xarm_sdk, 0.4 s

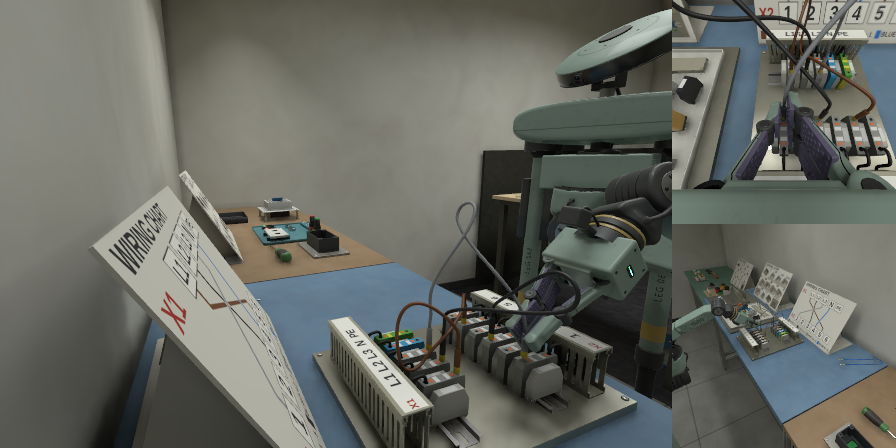R 745 55 97, 72 -29 -63, -38 -92 0, 6. Base. Camera 1168 170 307, -67 -72 -19, -73 69 -2
arm.set_servo_cartesian([745.0, 55.0, 97.0, -179.6, -51.1, -22.7])
arm.set_gripper_position(44)
base.move(0.0, 0.0, 0.0)

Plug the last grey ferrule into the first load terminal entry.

arm.set_servo_cartesian([744.6, 55.1, 79.0, -179.8, -50.1, -22.6])
arm.set_gripper_position(3)
